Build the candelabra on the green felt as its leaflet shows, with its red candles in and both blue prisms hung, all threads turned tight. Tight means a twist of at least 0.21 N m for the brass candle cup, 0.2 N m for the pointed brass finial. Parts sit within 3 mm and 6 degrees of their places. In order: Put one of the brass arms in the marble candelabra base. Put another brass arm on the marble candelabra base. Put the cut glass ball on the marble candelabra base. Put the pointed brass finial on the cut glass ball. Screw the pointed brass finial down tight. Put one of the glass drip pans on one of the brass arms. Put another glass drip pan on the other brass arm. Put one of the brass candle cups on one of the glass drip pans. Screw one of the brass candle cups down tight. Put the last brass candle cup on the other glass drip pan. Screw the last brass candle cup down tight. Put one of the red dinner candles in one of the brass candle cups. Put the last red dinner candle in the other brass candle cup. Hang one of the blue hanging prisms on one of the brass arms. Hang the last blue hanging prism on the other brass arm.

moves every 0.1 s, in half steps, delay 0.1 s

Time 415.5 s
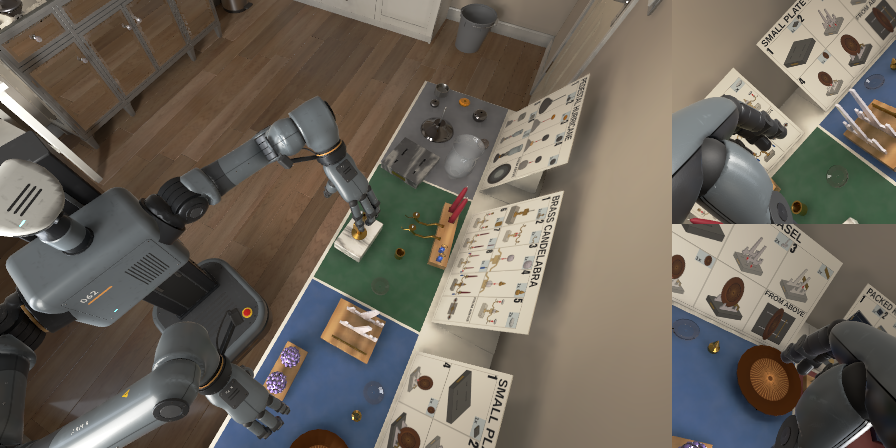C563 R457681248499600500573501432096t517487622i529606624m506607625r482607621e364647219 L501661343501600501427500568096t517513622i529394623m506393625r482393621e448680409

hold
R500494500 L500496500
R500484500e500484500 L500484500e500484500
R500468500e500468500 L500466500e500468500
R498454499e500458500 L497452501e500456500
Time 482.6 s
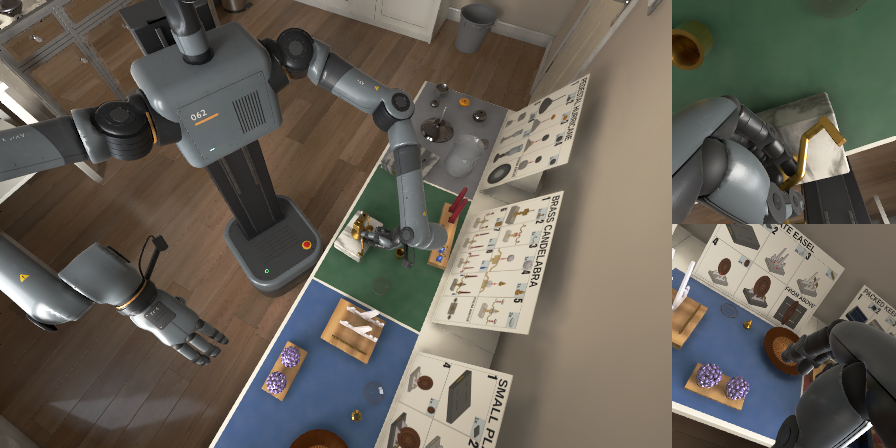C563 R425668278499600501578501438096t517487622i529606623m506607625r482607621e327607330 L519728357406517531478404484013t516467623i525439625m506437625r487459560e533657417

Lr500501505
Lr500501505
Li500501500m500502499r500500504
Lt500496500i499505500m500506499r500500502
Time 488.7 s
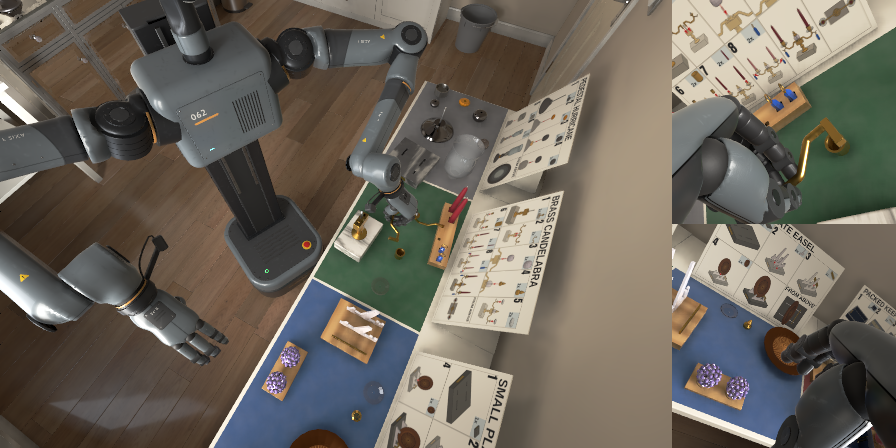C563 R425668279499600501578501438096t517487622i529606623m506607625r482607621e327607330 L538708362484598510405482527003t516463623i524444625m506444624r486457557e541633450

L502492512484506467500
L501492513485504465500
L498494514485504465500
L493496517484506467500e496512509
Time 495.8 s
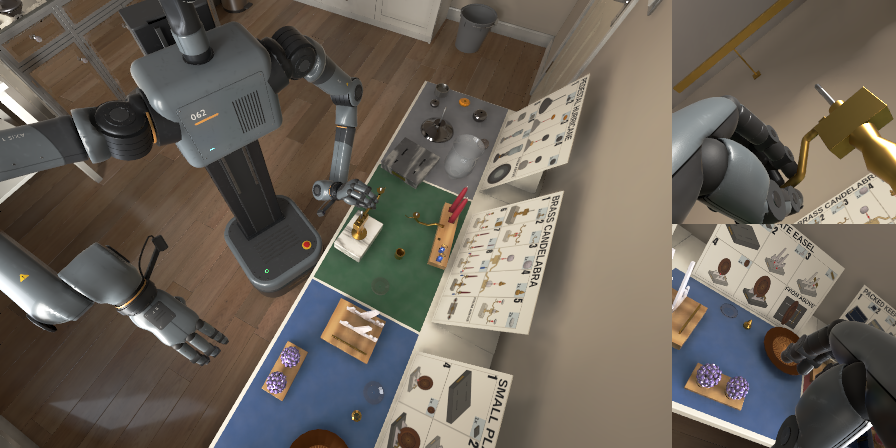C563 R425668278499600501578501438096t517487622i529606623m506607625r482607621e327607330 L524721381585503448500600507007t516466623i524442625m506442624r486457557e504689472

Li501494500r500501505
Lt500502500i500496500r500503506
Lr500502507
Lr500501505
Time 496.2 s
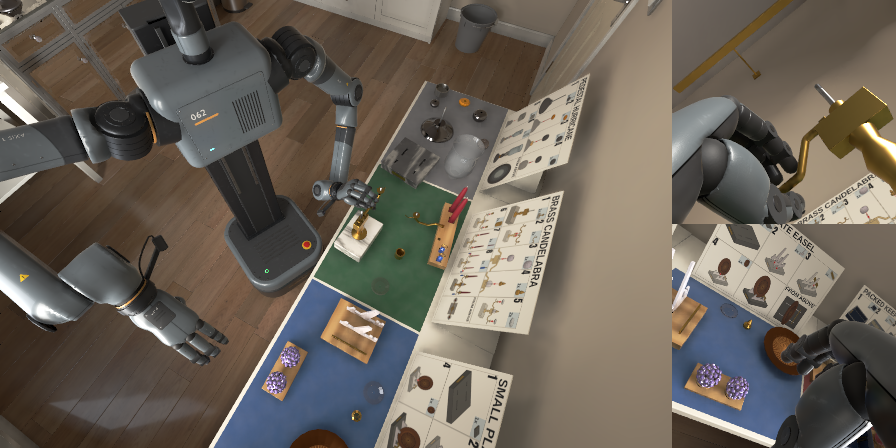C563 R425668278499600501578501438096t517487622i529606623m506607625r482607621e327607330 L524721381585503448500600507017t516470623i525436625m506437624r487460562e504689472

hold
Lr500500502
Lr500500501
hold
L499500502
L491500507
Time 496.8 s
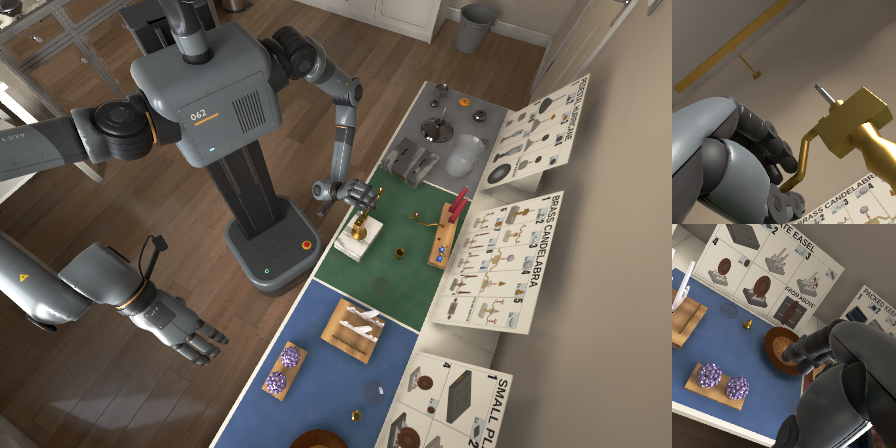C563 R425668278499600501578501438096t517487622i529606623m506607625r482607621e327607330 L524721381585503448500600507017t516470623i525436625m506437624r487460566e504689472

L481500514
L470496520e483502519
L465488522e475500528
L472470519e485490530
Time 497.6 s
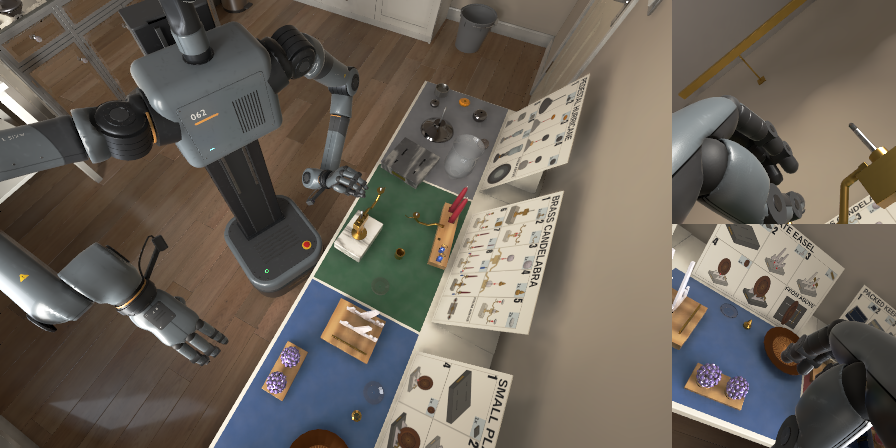C563 R425668278499600501578501438096t517487622i529606623m506607625r482607621e327607330 L515710387585504448500600507017t516470623i525436625m506437624r487460566e501685481

L496476505
L497486501
hold
hold
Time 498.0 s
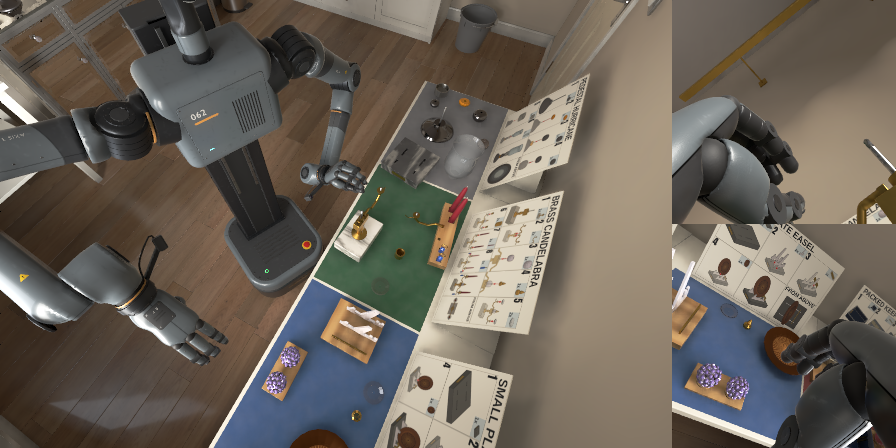C563 R425668279499600501578501438096t517487622i529606623m506607625r482607621e327607330 L513706388585504448500600507017t516470623i525436625m506437624r487460566e502683483

hold
L500484500
L500468500
L502450501
L500436500499502502500
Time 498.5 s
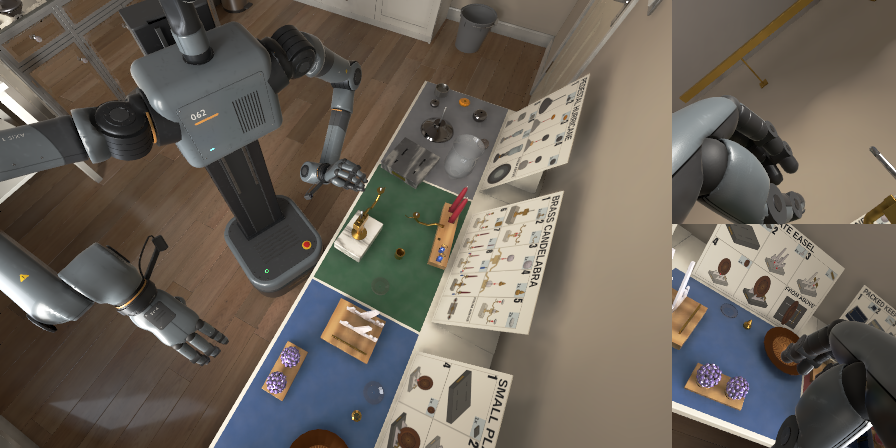C563 R425668278499600501578501438096t517487622i529606623m506607625r482607621e327607330 L514702387585503448500600507017t516470623i525436625m506437624r487460566e503681484

L500432500
L500434500
L498448499
L500466500
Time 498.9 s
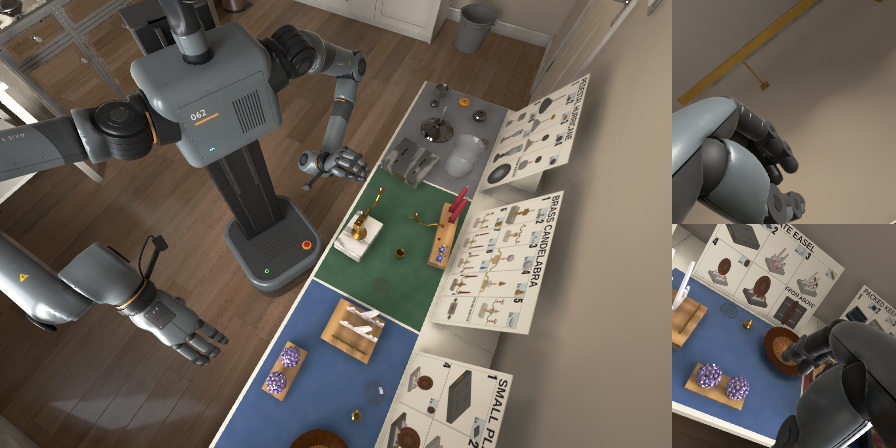C563 R425668278499600501578501438096t517487622i529606623m506607625r482607621e327607330 L514688387585504447499600507017t516470623i525436625m506437624r487460566e507675487

L500482500
L500494500
hold
hold
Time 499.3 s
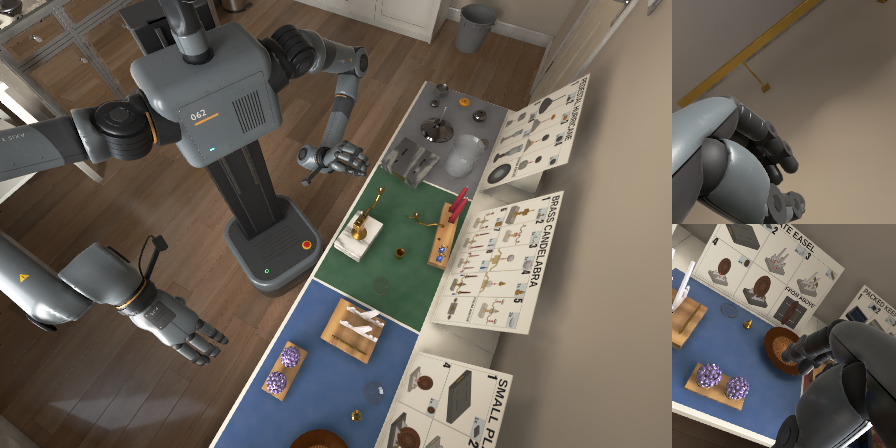C563 R425668278499600501578501438096t517487622i529606623m506607625r482607621e327607330 L513683387585504447499600507017t516470623i525436625m506437624r487460566e508673488

hold
L504500502500498500500
L511500500502494501500
L522498501506490502500
L533498499507486505500e510496498
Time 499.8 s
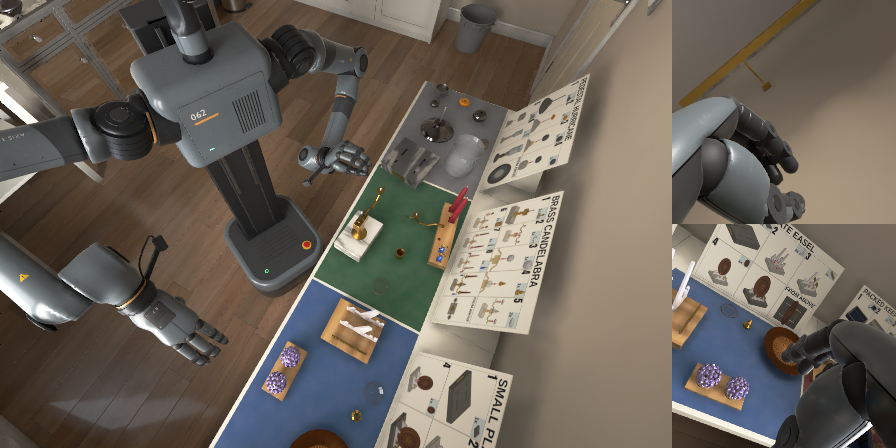C563 R425668278499600501578501438096t517487622i529606623m506607625r482607621e327607330 L515683387586505449499600507017t516470623i525436625m506437624r487460566e507673488

L543498501510482507500e511494496
L553496503511478509500e508494497
L561496504515474511500e507494499
L569498508516472513500e506496496
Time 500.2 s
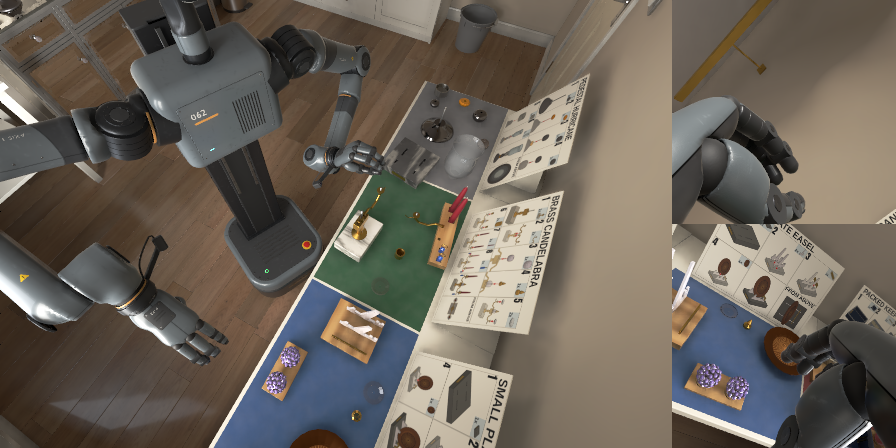C563 R425668278499600501578501438096t517487622i529606623m506607625r482607621e327607330 L526683388592513463492599514017t516470623i525436625m506437624r487460566e509672487

L574498510519468517500e508496497
L577500513522468520500e511492496
L578502516525468522500e511492496
L576504520528468525500e511492496
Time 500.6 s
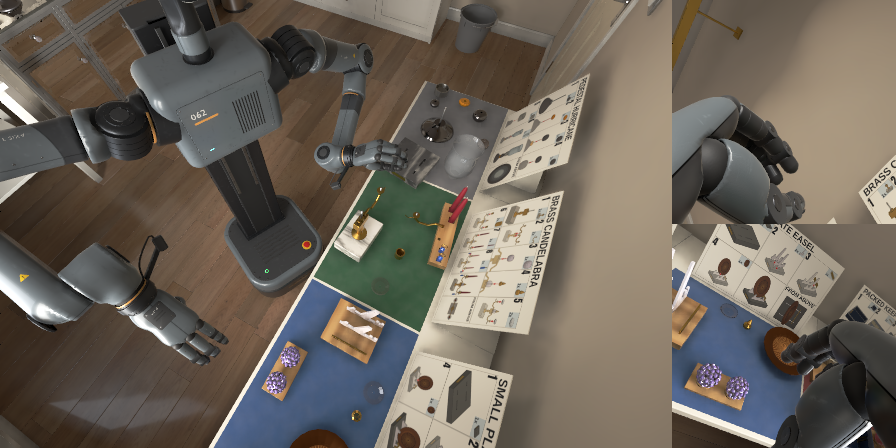C563 R425668278499600501578501438096t517487622i529606623m506607625r482607621e327607330 L543683391595529488475593525017t516470623i525436625m506437624r487460566e511670487

L572506520530470530500e511492494
L567508520531474535500e511490494
L563510520531478539500e511490494
L555512519532482542500e511492494
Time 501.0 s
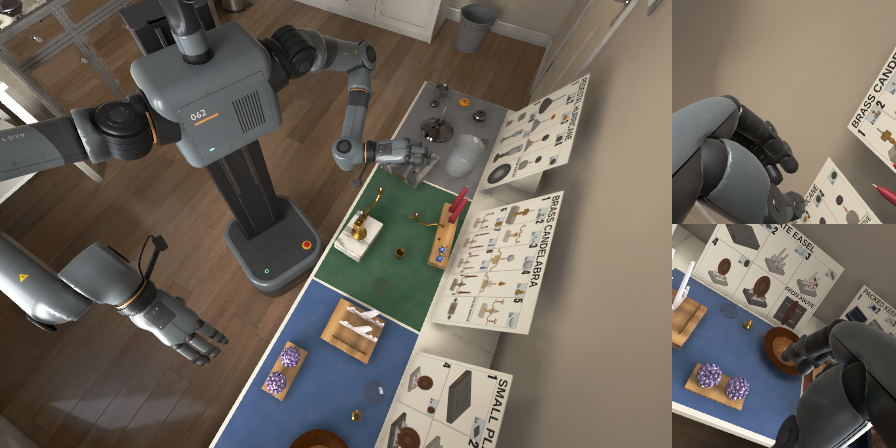C563 R425668278499600501578501438096t517487622i529606623m506607625r482607621e327607330 L558685397585549517448577537017t516470623i525436625m506437624r487460566e514668486

L547514518531488544500e511492494
L538514514530494546500e511490494
L528514510530500548500e511488494
L518512503526508550500
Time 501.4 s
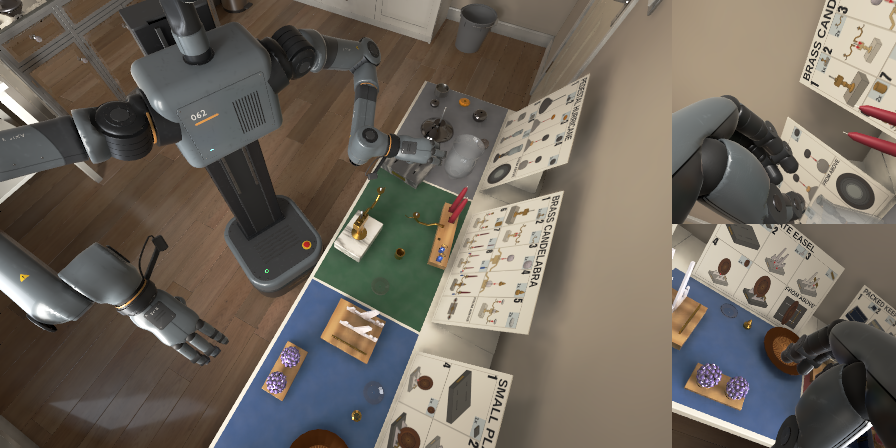C563 R425668278499600501578501438096t517487622i529606623m506607625r482607621e327608330 L567689401564568537424546546017t516470623i525436625m506437624r487460566e516666485

L509510499523514549500
L502506494517518546500
L496504489513522547500
L490498483508528547500
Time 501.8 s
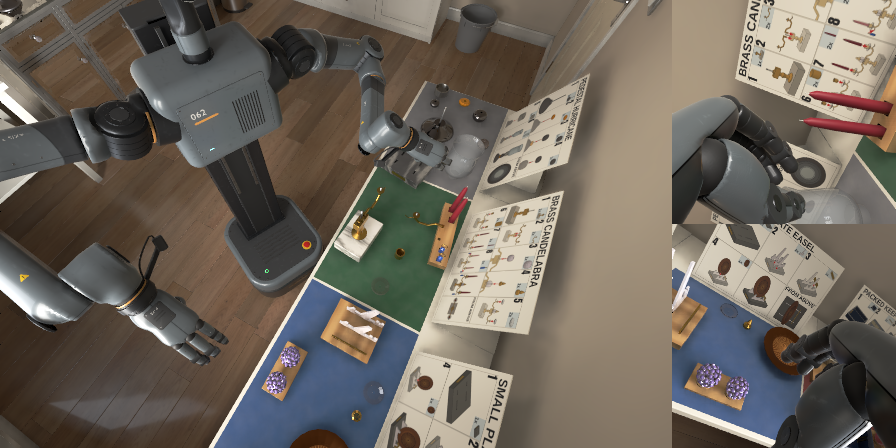C563 R425668278499600501578501438096t517487622i529606623m506607625r482607621e327607330 L568692401541580544420508559017t516470623i525436625m506437624r487460566e518664484

L485494478503532543500e509488499
L482488477497534538500e506490501
L478482475491534535500e503496499
L476478475488534534500e502498496
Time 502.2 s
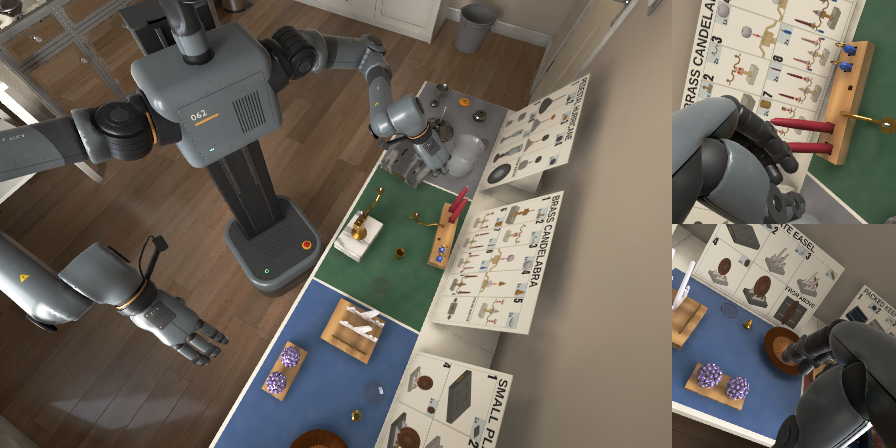C563 R425668278499600501578501438096t517487622i529606623m506607625r482607621e327608330 L564690396524590537437485576017t516470623i525436625m506437624r487460566e520662483

L475474472486532529500e503496499
L475468472483532525500e503498499
L474466474482530523500e501500498
L475464476481528518500e501500498
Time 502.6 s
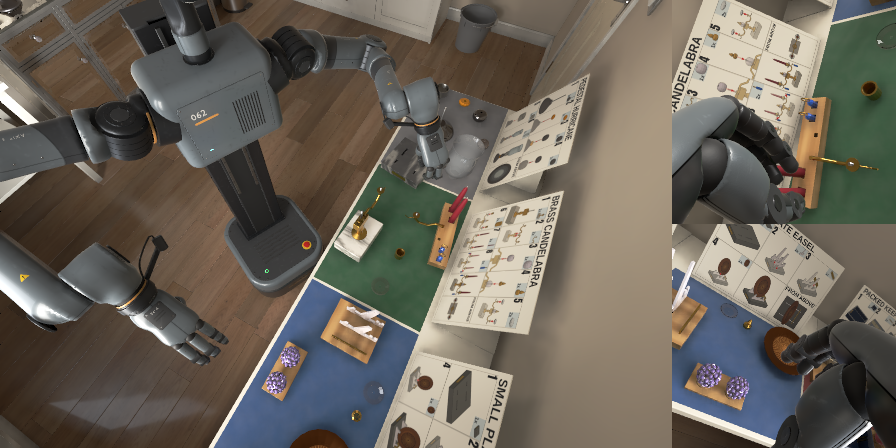C563 R425668278499600501578501438096t517487622i529606623m506607625r482607621e327608330 L558684389512597522461484591017t516470623i525436625m506437624r487460566e521662483

L476464479483526514500e503498499
L479466482484522513500e502498501
L482470486485518511500e500498500
L483474488485516509500
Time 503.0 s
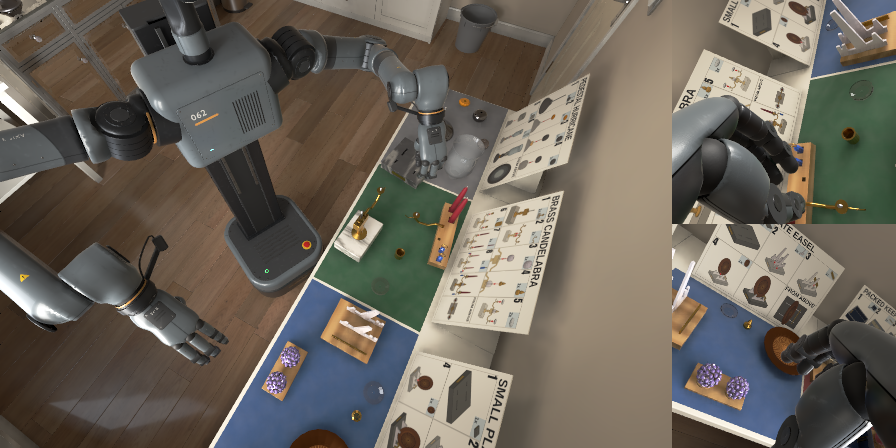C563 R425668278499600501578501438096t517487622i529606623m506607625r482607621e327608330 L553677384504600508480493598017t516470623i525436625m506437624r487460566e521661482

L486478492489512506500e500500500
L490484493492508503500e502496501
L495490496495506502500e500498500
hold
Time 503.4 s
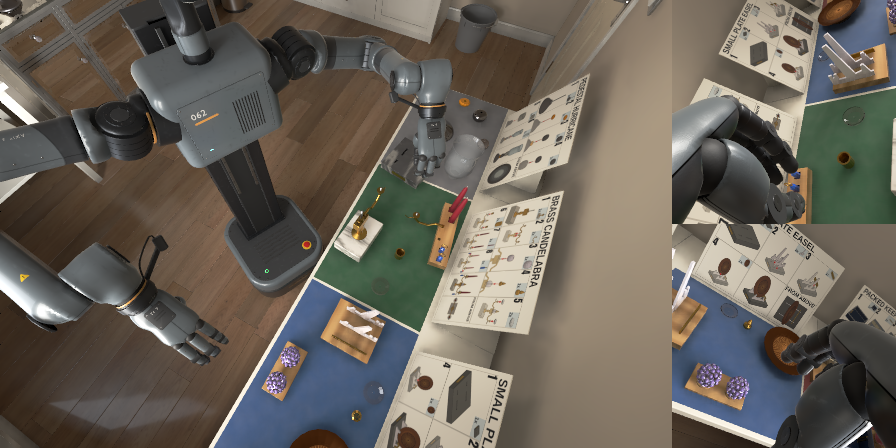C563 R425668279499600501578501438096t517487622i529606623m506607625r482607621e327608330 L550672382501600500489500599017t516470623i525436625m506437624r487460566e521661483

hold
hold
hold
L499508502500502496500t500504500i500497500m500496500
L499520502499504491500
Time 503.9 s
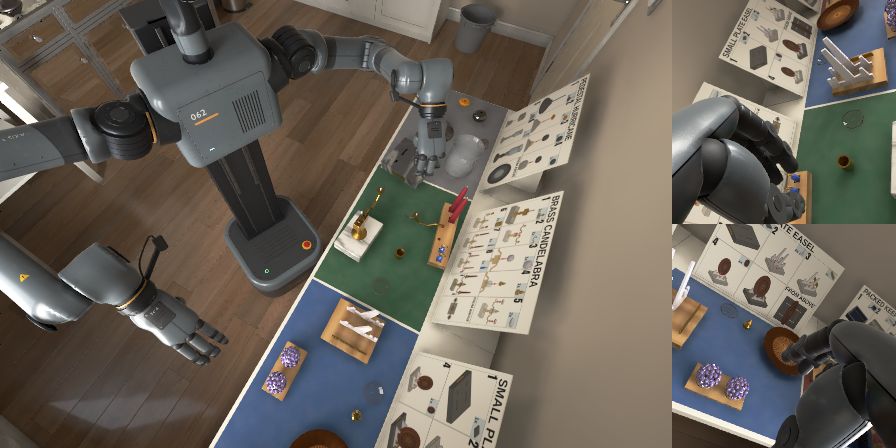C563 R425668278499600501578501438096t517487622i529606623m506607625r482607621e327607330 L550672382500600500489500599017t516470623i525436625m506437624r487460566e521661482

L502532501498506484500
L504542502498510480500
L504552502498512475500
L504560502496514470500
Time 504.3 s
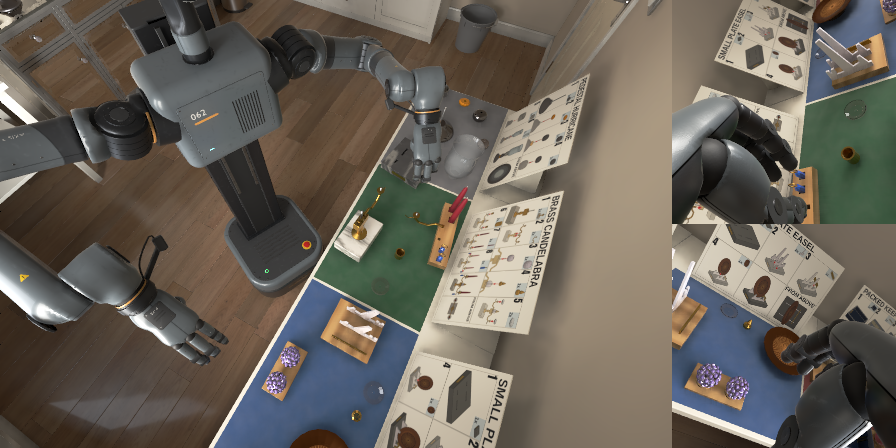C563 R425668278499600501578501438096t517487622i529606623m506607625r482607621e327607330 L551679382511599499495502600024t516473624i525433625m506433624r487460566e517663485

L504566502494516467500
L503568503495516465500
L506568502497514466500
L506568502496514468500
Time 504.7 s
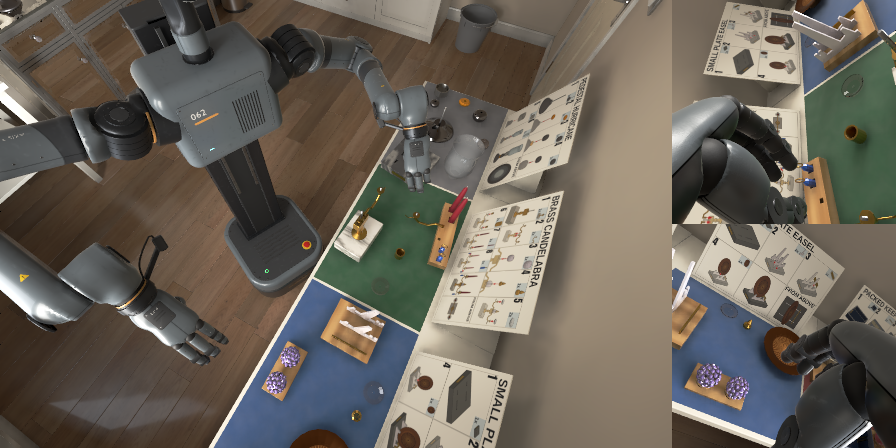C563 R425668278499600501578501438096t517487622i529606623m506607625r482607621e327607330 L553693383534594493507505600024t516473624i525433625m506433624r487460566e509668490

L506570502494516467500
L506570502495516465500
L506570502495516465500
L506570502496516468500
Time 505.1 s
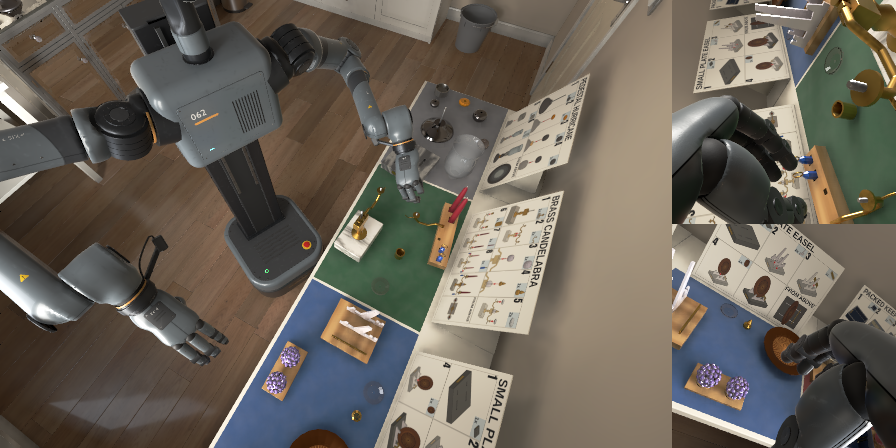C563 R425668278499600501578501438096t517487622i529606623m506607625r482607621e327607330 L555707383555582485520504598024t516473624i525433625m506433624r487460566e500672494

L506568502496514468500
L506566502496514470500
L512560498498512475500
L519550495499508482500
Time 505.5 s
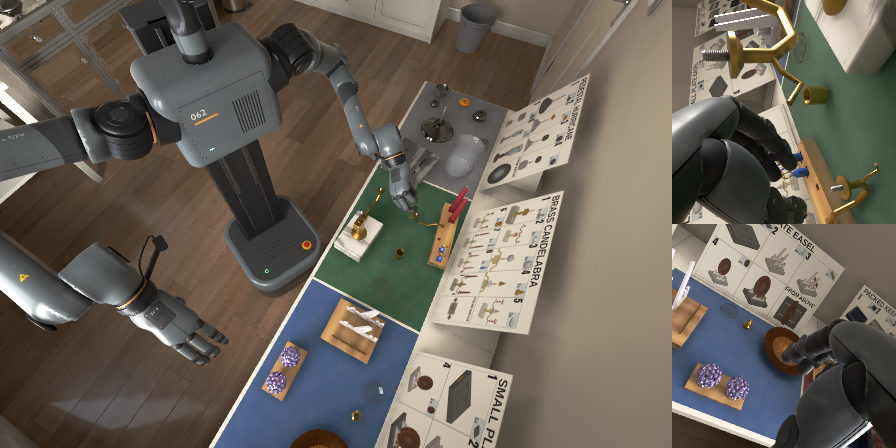C563 R425668278499600501578501438096t517487622i529606623m506607625r482607621e327607330 L556722383570567475532501595024t516473624i525433625m506433624r487460566e492678495

L523536492498504490500
L519524491
L511510496
L504502500
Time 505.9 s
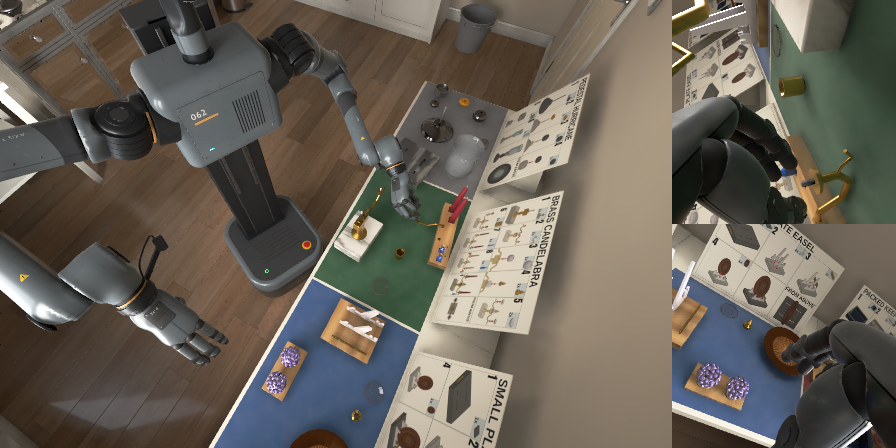C563 R425668278499600501578501438096t517487622i529606623m506607625r482607621e327607330 L561730382575560472536499593024t516473624i525433625m506433624r487460566e491682491

hold
hold
L505504498
L511508494500502500500
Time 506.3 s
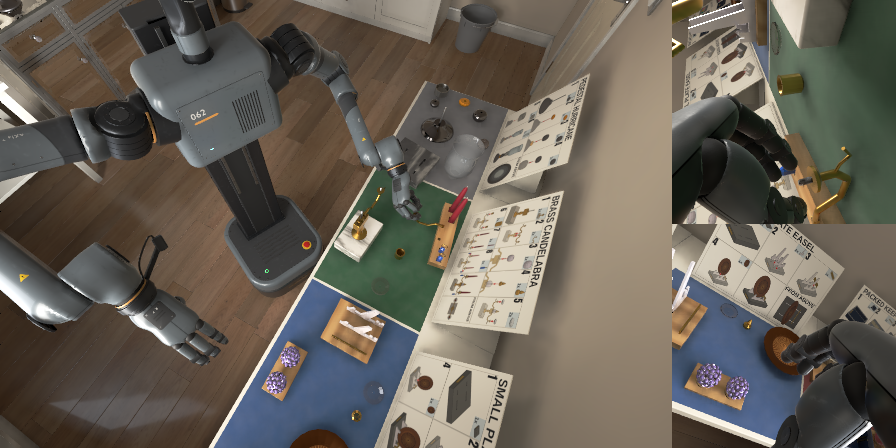C563 R425668279499600501578501438096t517487622i529606623m506607625r482607621e327607330 L561730382575560472536499593024t516474624i525433625m506433624r487460566e492682491

L517514490
L523518488
L527522488
L532524487
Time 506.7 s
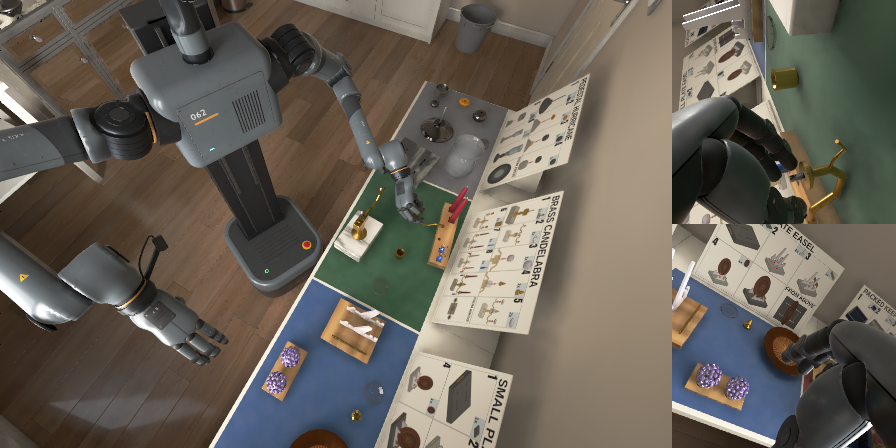C563 R425668279499600501578501438096t517487622i529606623m506607625r482607621e327607330 L565733380575560471537499593024t516474624i525433625m506433624r487460566e495682488

L532526486
L532526487
L527524488
L522520490
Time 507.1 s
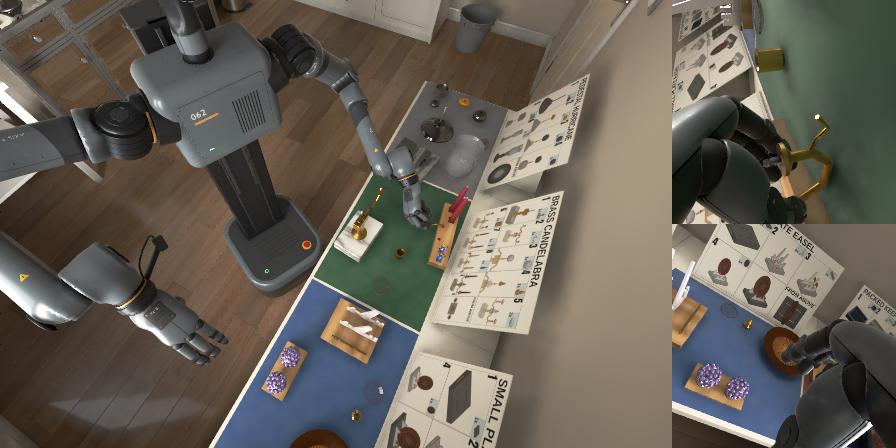C563 R425668278499600501578501438096t517487622i529606623m506607625r482607621e327607330 L572739377575560471537499593024t516473624i525433625m506433624r487460566e501683483

L516514494
L511508496
L505504498
hold
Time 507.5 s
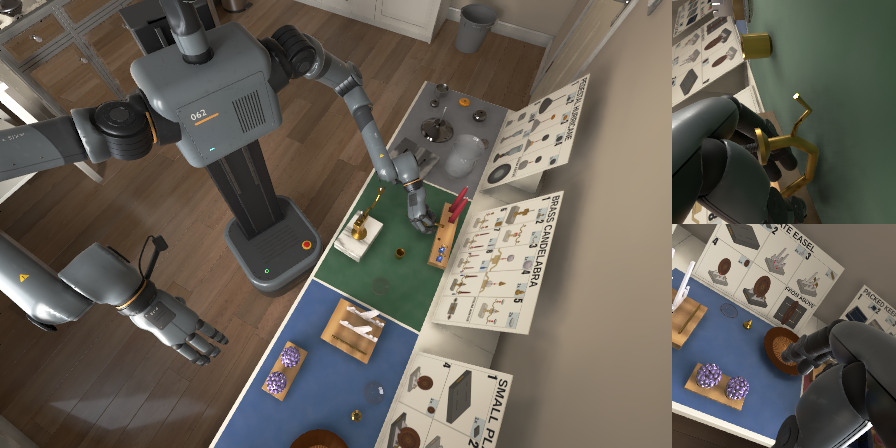C563 R425668278499600501578501438096t517487622i529606623m506607625r482607621e327607330 L576742376575560472536499593024t516474624i525433625m506433624r487460566e504683480

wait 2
Lt501494500i499506500m500505500
hold
Li499507500m500505500
Lt500496500i499507499m500505500
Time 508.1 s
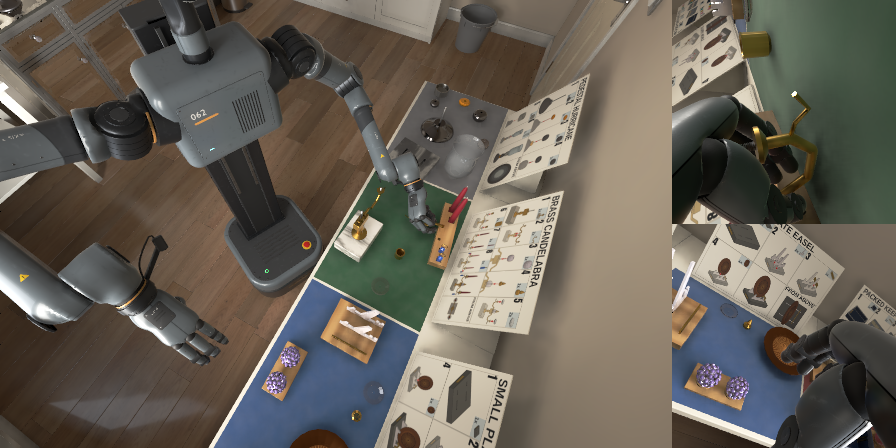C563 R425668278499600501578501438096t517487622i529606623m506607625r482607621e327607330 L576742376575560472536499593016t517470624i525437625m506436624r487460566e504683480

Lt500496500i499507499m500505500
Lt500501500i499506500m500505500
Li500504500m500505500
Li500499500m500505500
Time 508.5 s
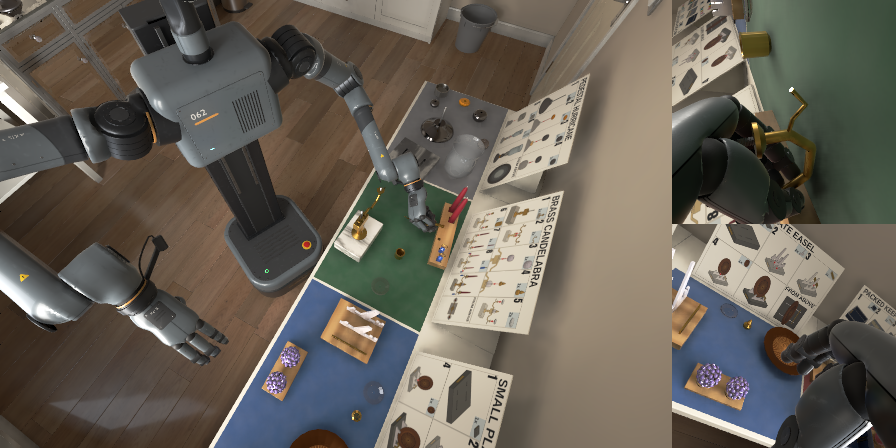C563 R425668279499600501578501438096t517487622i529606623m506607625r482607621e327607330 L576742376575560472536499593007t517467624i524444625m506442625r487460566e504683480

Lm500505500
Lt500495499i500503499m500500499
Lt500493499i500505499m500500499r500500498
Lr500500497
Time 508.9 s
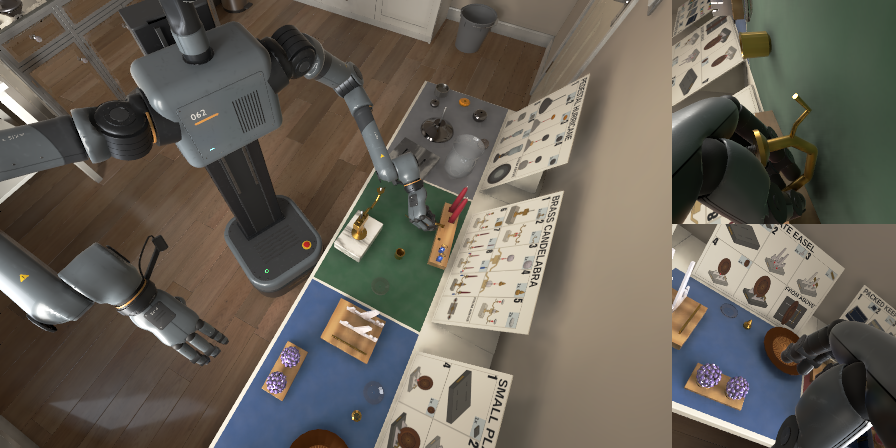C563 R425668278499600501578501438096t517487622i529606623m506607625r482607621e327607330 L576742375575560472536499593007t517469624i524445625m506446625r487460566e504683480

Li500504499m500502499
Lm500503499r500500497
Lr500500497
Li500504499
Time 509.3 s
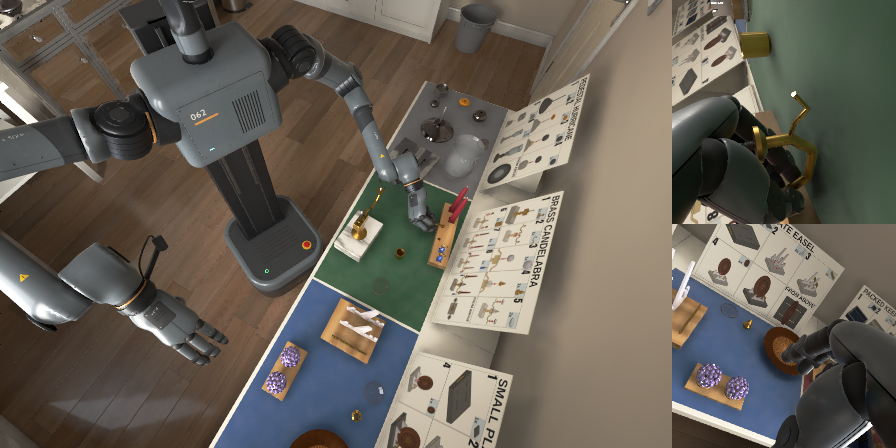C563 R425668278499600501578501438096t517487622i529606623m506607625r482607621e327607330 L576742376575560472536499593005t517467624i524446625m506445624r487460563e504683480

hold
Lt501491497i499506498m500504498r500499499
Lt502485495i499509497m500506497r500499498
Lt502483494i499510496m500507496r500499498
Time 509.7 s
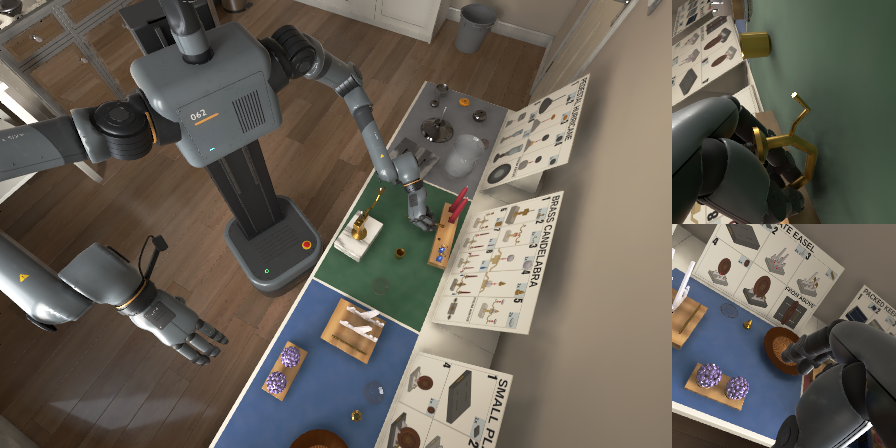C563 R425668278499600501578501438096t517487622i529606623m506607625r482607621e327607330 L576742376575560472536499593004t517467624i524447625m506446624r487459561e504683480

Lt502483494i499511496m500508496r500499498
Lr500499498
Lr500499498
Lr500499498
L500496500
L500492500
